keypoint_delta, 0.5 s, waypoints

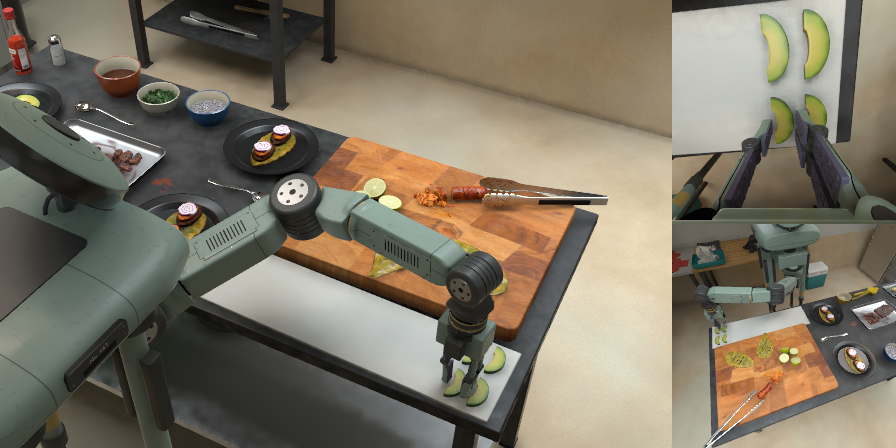R 225 1190 956, 0 100 0, 83 0 -56, 29. Base. Camera 1228, 1 66 75, 100 -1 0

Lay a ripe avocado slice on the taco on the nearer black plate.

R500510500508500495492500505 B500500500
